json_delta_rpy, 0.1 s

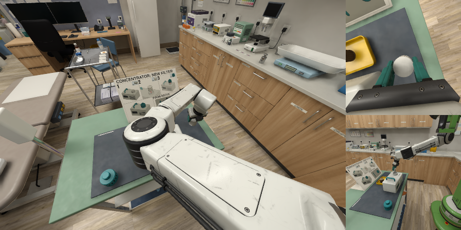R 854 -170 111, 32 -10 -94, -29 -96 0, 47. Camera 512 158 654, 59 -32 -74, -47 -88 0

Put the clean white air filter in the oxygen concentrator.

{"arm": {"position": {"x": -5.0, "y": 17.6, "z": 18.5}, "rotation": {"roll": 0.1, "pitch": 0.1, "yaw": 2.3}, "grip": 0.40}}
